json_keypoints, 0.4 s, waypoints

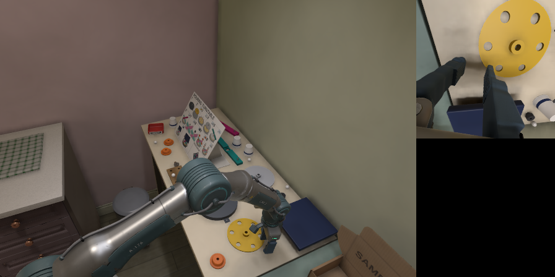R 657 268 42, 1 10 -100, 4 99 10, 40. Base. Camera 334 -298 1022, 13 78 -61, 99 -16 0
{"arm": {"points": [656.9, 256.3, 161.6, 656.2, 238.2, 39.2, 658.8, 298.0, 45.1]}, "base": [0.0, 0.0, 0.000]}

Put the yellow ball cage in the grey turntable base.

{"arm": {"points": [621.9, 298.0, 183.3, 621.3, 279.8, 60.9, 623.8, 339.7, 66.8]}}
